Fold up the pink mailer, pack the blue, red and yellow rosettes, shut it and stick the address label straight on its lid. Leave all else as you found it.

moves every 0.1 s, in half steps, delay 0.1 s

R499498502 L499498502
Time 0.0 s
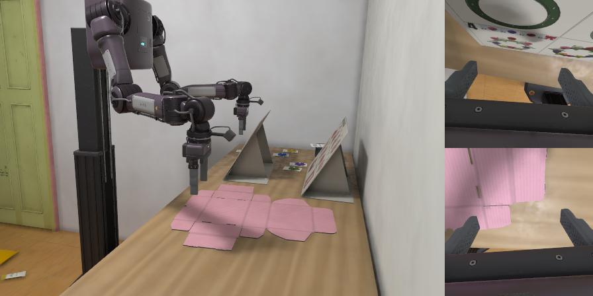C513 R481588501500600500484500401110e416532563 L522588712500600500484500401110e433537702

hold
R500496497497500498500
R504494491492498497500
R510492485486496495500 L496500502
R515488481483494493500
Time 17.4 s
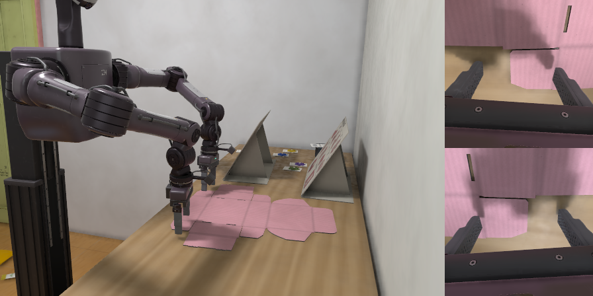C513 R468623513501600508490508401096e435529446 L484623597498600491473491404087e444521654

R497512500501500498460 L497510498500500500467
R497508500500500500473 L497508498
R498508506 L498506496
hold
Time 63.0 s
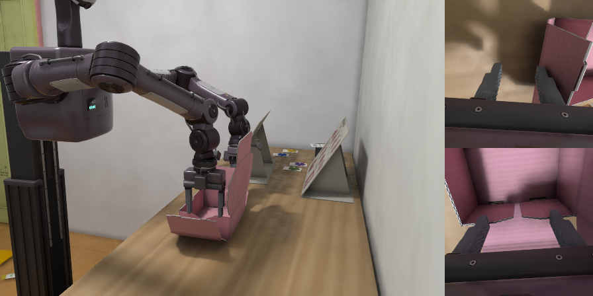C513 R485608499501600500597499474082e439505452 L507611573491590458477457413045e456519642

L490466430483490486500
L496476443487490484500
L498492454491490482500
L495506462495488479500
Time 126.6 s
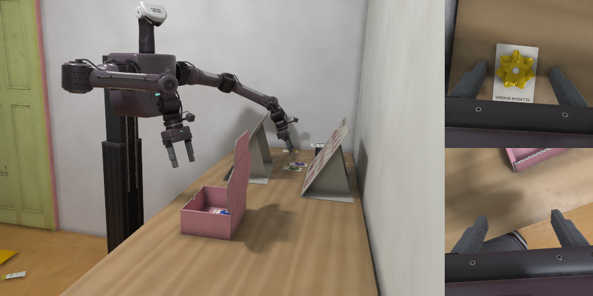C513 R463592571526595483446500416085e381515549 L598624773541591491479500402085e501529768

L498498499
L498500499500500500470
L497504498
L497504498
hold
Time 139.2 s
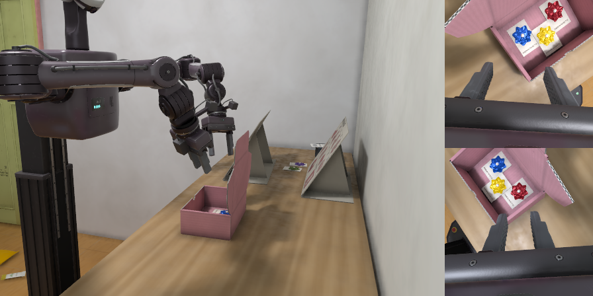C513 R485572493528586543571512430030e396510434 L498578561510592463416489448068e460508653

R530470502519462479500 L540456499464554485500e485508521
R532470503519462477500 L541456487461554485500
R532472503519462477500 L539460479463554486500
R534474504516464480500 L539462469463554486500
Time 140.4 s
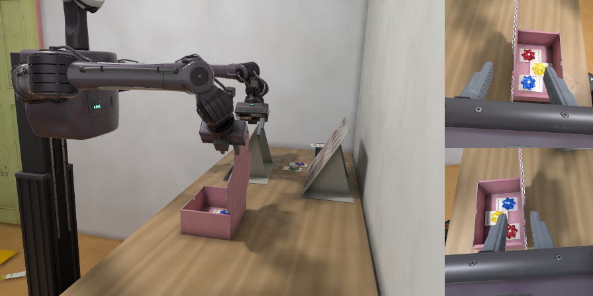C513 R503561496519564574597500475030e410509441 L517561552481564426403500526068e464508647

R502502501 L500502497
R502502501 L500502497
hold
hold
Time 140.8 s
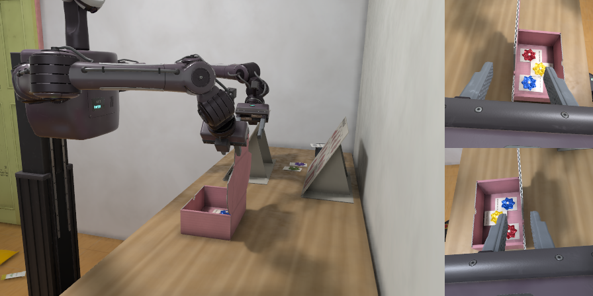C513 R504561496519564574597500475030e411509442 L518561551481564426403500525068e464508646

R497500508 L495500497500500500462
R508506535 L490506469502500501500
R520514563502500501500 L486514439500500503500
R525516573500500503500 L485518426500500503500
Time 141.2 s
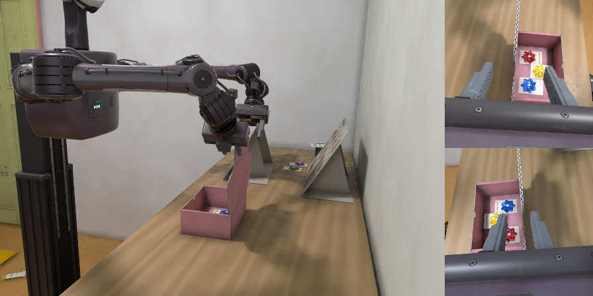C513 R505562501519564574597500475030e412510442 L516562546480564426403499526068e465509644

R522516569500500503500 L486516432500498503500
R511508544 L488506458
R499502516
hold
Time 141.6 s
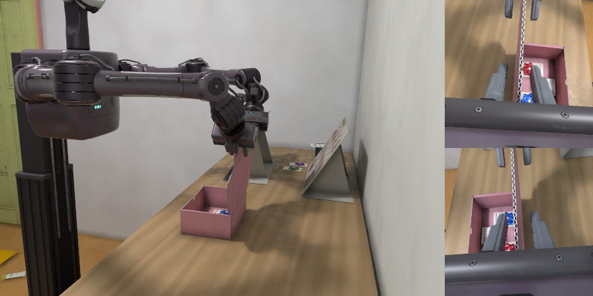C513 R509566513518564575597502475030e419513448 L515565535479564426403497525030e468512637

L496498502
hold
hold
hold
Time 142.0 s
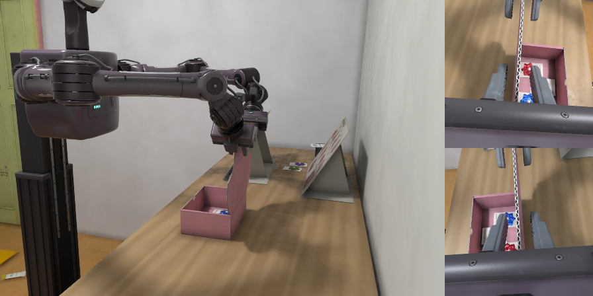C513 R509565513518564575597502475030e419513447 L514565535479564426403498525030e468512637

hold
hold
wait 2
R496496502 L496496502
R496494502
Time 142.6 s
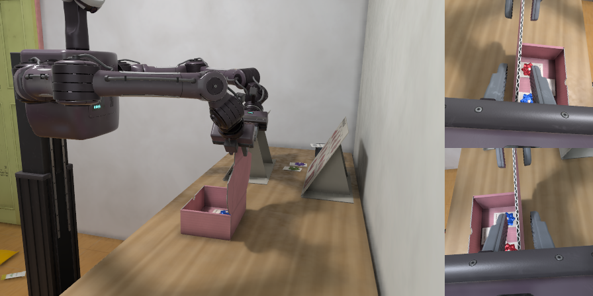C513 R509565513518564575597502475030e419513447 L514565535479564426403498525030e468512637

hold
hold
hold
R496500499500500500470 L496498499500500500470
R494498501500500497500 L494498501500500497500
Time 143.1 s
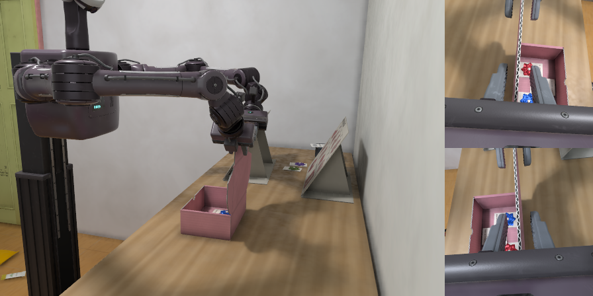C513 R509565513518564575597502475030e419513447 L514565535479564426403498525030e468512637

hold
R493500503497500493500 L493498503497502493500
R482504505493500475500 L482502505494502474500e486502537
R468506507489500453500 L470506508489500453500
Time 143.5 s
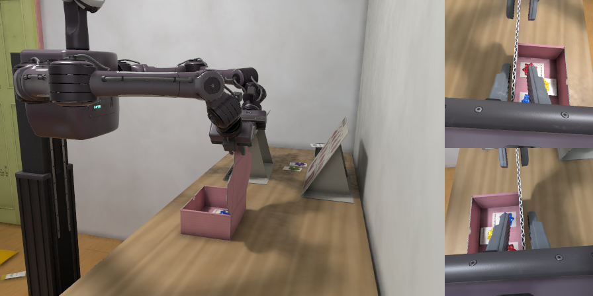C513 R508565513521565573597496475016e417513446 L514565535482564425403504526015e468512639

R460504509485500441500 L460504511484500443500
R460504509484500435500 L459506510483500437500
R467508509485500434500e426522466 L464508509482500434500
R471510507484500433500 L469510510481500433500
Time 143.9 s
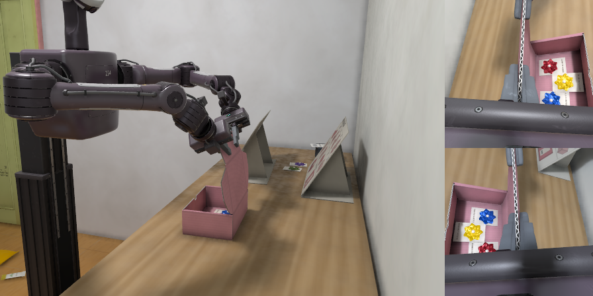C513 R500567515549557566585453478002e401519435 L506566537510557419415547522002e459516656

R473510508484500433500 L473512508480502435500
R474514506485500434500 L474514506480502435500
R475514507485498434500 L475514504481502433500e474534523
R478514507484498433500 L477514506481502433500e485538507
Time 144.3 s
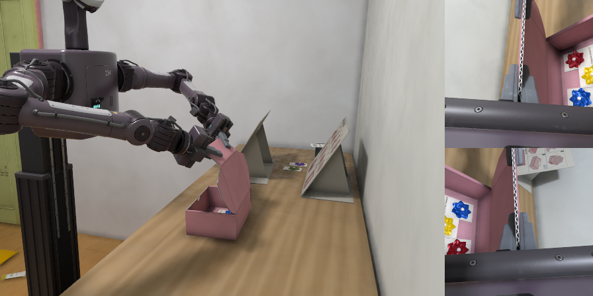C513 R495569516572535560552416486002e387524431 L500569539534535413448584514002e449523666

R484514506484498433500 L482514505481502433500e496544495
R488516504484498433500 L486516502481502433500
R491518503484498433500 L489518502481504433500
R491518503484498433500 L491518503481504433500
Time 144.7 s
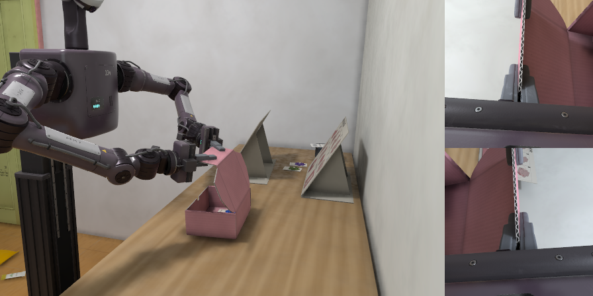C513 R491572517582503557505400499002e384533432 L497572540544503410495600501002e447532666

R491518503484498433500 L491518503484502433500
R491518503483498437500e541560536 L489516502483502437500
R492512504489498460500e532536524 L492510501489502460500
R496504502496498485500
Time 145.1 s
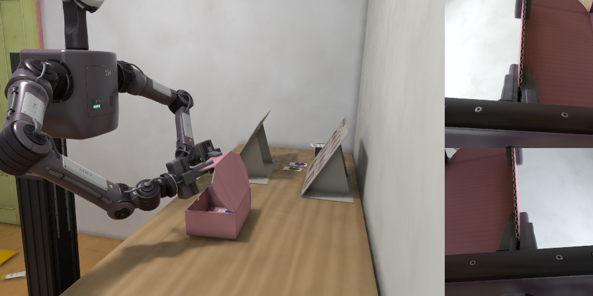C513 R490576518577473559460409510002e391546438 L495576540538473411540591490002e450546658

R496500502 L496498499500502497500
L494498501
R499500502499498504528 L497498500502502504528
R506492499506498526500 L504490498508502527500e503466517
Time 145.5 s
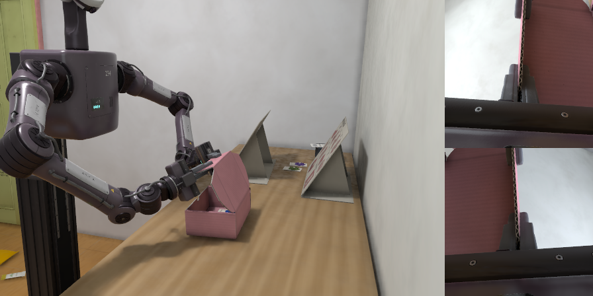C513 R490576518576472559458410511002e392548439 L495576540537472412542590489002e450548656

R511484498513498551500 L509482497513502551500
R511480498515498562500 L509478497515502562500
R511480498516498565500 L511480498517502563500
R513480492516500565500 L516482499519502564500
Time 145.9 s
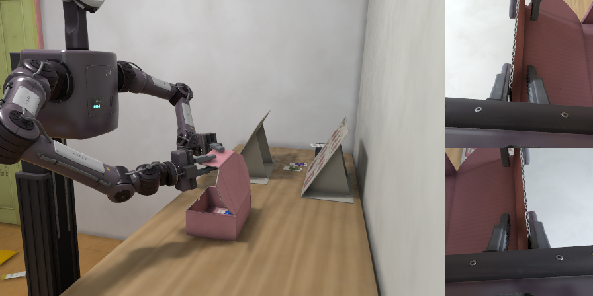C513 R492573517581496558495400501030e388539434 L498573539543496410505600498028e449538663

R512482486515500562500 L519482504517502563500
R504482473514498556500 L518482523516500557500
R495484458512498550500 L516482540515500549500
R486486444508500537500 L514486556509500536500
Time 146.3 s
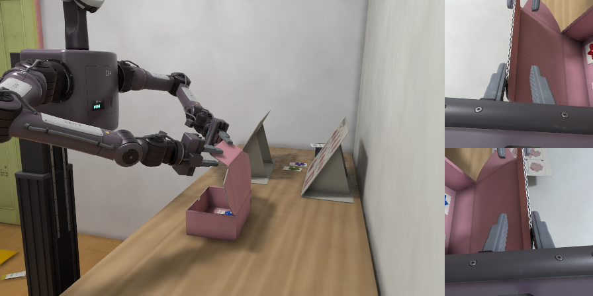C513 R495569512577525559538408490030e383528430 L502569542538525411462592510030e446527669

R483490437505502528500 L517490563509500526500
R489502436499506536500 L521502561520494531500e489470512
R496512439492512550500e513470499 L526512557532488542500
R504518445488516560500e547466503 L530520548540484547500
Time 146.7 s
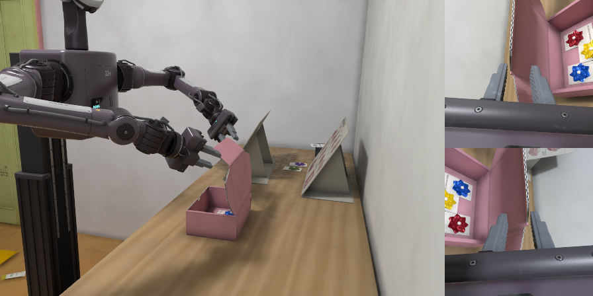C513 R492569497567549556565425486030e377521429 L507568557531549418436574520030e441518673

R509524452487516564500e574466510 L531526539542482549500
R509528455487518564500 L530528533542482549500
R508524457487518564500 L529524532543484550500
R507522459487516564500 L526520533543484550500
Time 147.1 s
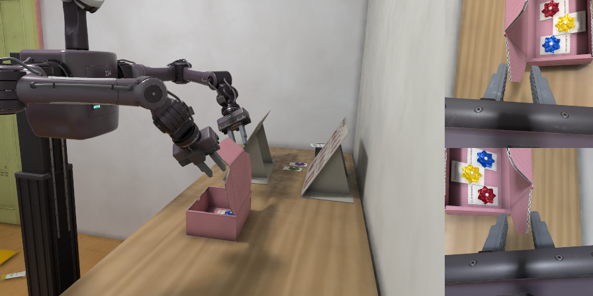C513 R494573488547577544588457481030e388515431 L514573564519577439414543527030e450513666

R505520462488514560500 L523518530540484545500
R500510478491510538500 L512512518525490527500
L500504507510498510500
hold
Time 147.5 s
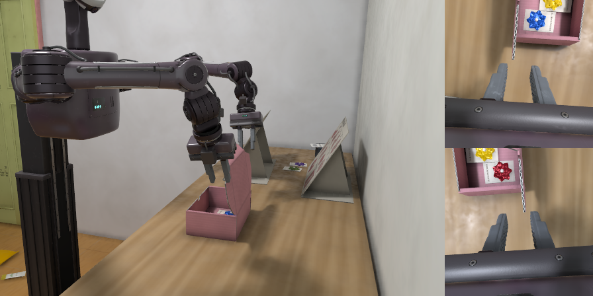C513 R496577481521591535596488474030e407509440 L519577569501591459404512525030e462507649

L493496500
L496500499500500500500
hold
R502504501
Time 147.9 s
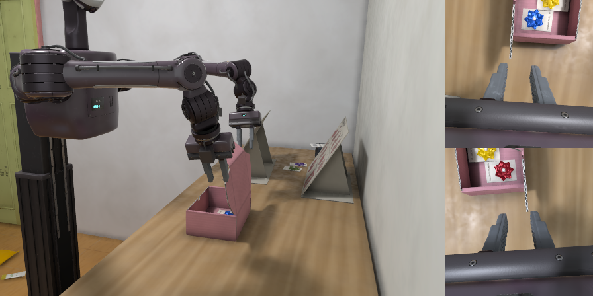C513 R495576481521591535596487475030e408509440 L518576569501591459404512525030e462506649

R502504501
hold
L497498500
hold
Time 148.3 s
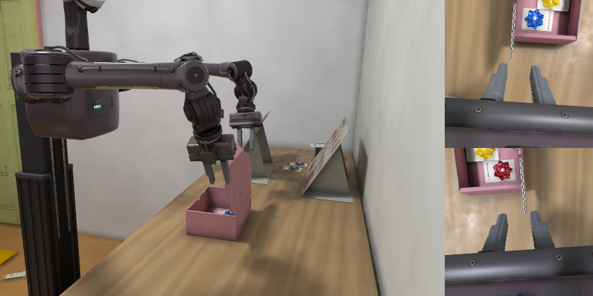C513 R496577481521591535596488475030e408509440 L518577569501591460404512525030e462506649

hold
R515524506499500494500 L507524486499500494500
R531548512498498489500 L517548473497500491500
R529556515 L515556471497498493500
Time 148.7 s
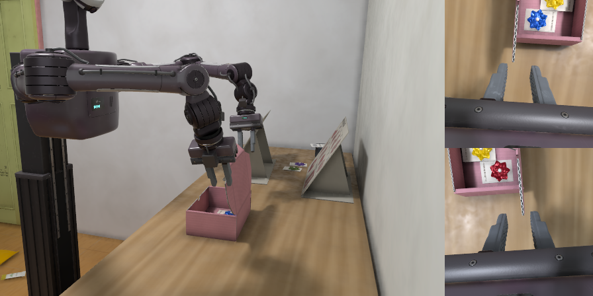C513 R498581482523591534596485475030e409510440 L519580567503591459404515525030e463507648

R519550518 L507550476498498496500
R511546520 L500546478
R507542517e522514513 L498542482
R505524511 L496526488
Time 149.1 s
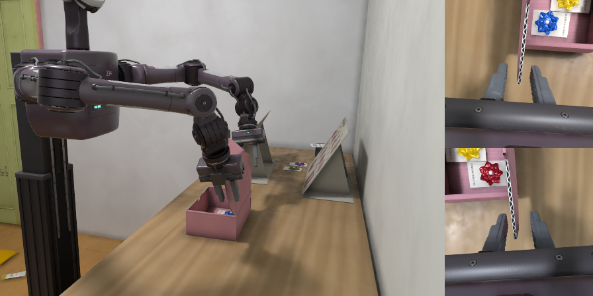C513 R503592486525591534596483476030e413515443 L522592561506590458404517524030e465513644

R499508504
hold
hold
hold
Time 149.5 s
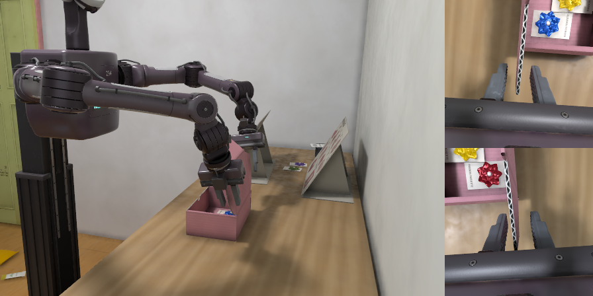C513 R504595487525591534595483476030e415516444 L521594560506590458405517524030e466515643

hold
R497496500
R496494499
hold
hold
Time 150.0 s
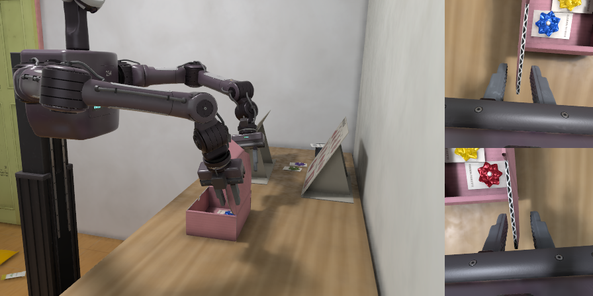C513 R503594486525591534595483476030e414516444 L521594560506590458405517524030e466515643

hold
R496498502500502500470 L497498500500498500470
R496498502500504500500 L497498500500496500500
R494498501500506500500 L496500502500496500500
R494500501501510498500 L494500501498492499500
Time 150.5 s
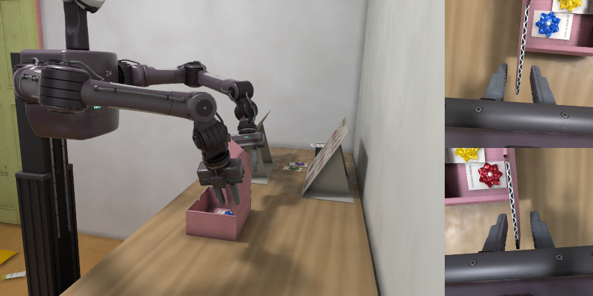C513 R503594487525591534595483474025e414516443 L521594560506591458404517523030e466515643

R488502511507532497500 L485500497494468501500e492508521
R480502518509556497500 L475502494491442503500e486516534
R474504521512568496500 L467502494488432504500e479524537
R474504523512572496500 L466502493486430502500e485524526
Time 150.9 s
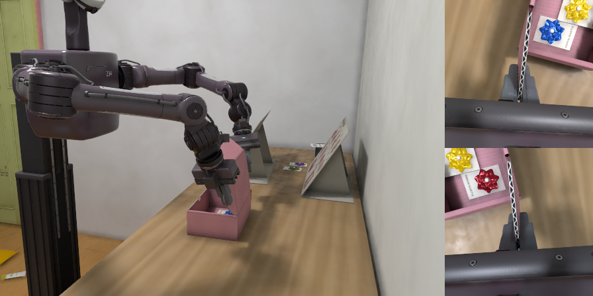C513 R501594488534589530586483452002e408519439 L519595560516589457401517499003e463516648

R479504527512572496500 L468502490486430502500e493518507
R482504529512570496500 L470502487486428502500
R483504532512570496500 L473502483486430502500
R483504535512570496500 L471502482486430502500
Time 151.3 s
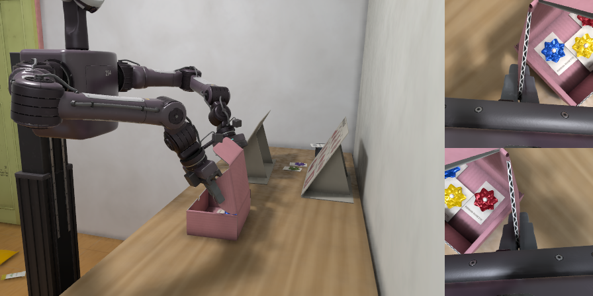C513 R496595493550585515547488413002e403523437 L512595559536586463417512446002e461521653

R484504537512570496500e550512533 L472500481486430502500e527512451
R485504539512568496500e564512545 L472502481487432501500e532512437
R484504537510562492500e563518549 L471504482487438498500e530516433
R484508533507554486500e556524549 L471508485485448490500e520522436
